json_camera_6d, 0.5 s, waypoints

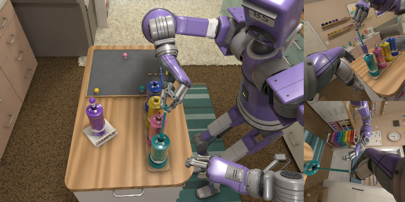R 43 15 647, -40 91 9, 84 41 -37, 0, tips 15 37 125, 16 56 126, 6 44 68, -11 40 60. L 153 200 658, -33 34 88, 87 47 15, 85, tips 15 4 124, 24 -97 125, 7 -97 125, -10 -40 66. Base. Camera 849, 5 -64 -76
{"right": {"position": [0.043, 0.015, 0.647], "rotation": [0.369, 0.076, 0.926, 0.837, 0.405, -0.367], "gripper": 0.000, "thumb": [0.015, 0.037, 0.125], "index": [0.016, 0.056, 0.126], "middle": [0.006, 0.044, 0.068], "ring": [-0.011, 0.040, 0.060]}, "left": {"position": [0.153, 0.200, 0.658], "rotation": [0.368, -0.811, 0.455, 0.868, 0.475, 0.145], "gripper": 0.085, "thumb": [0.015, 0.004, 0.124], "index": [0.024, -0.097, 0.125], "middle": [0.007, -0.097, 0.125], "ring": [-0.010, -0.040, 0.066]}, "base": [0.000, 0.000, 0.000]}

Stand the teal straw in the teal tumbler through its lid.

{"right": {"position": [0.039, 0.072, 0.715], "rotation": [0.369, 0.076, 0.926, 0.837, 0.405, -0.367], "gripper": 0.000, "thumb": [0.016, 0.042, 0.123], "index": [0.017, 0.051, 0.124], "middle": [0.006, 0.044, 0.067], "ring": [-0.011, 0.040, 0.060]}, "left": {"position": [0.153, 0.201, 0.658], "rotation": [0.368, -0.811, 0.455, 0.868, 0.475, 0.145], "gripper": 0.085, "thumb": [0.015, 0.004, 0.124], "index": [0.024, -0.097, 0.125], "middle": [0.007, -0.097, 0.125], "ring": [-0.010, -0.040, 0.066]}, "base": [0.000, 0.000, 0.000]}
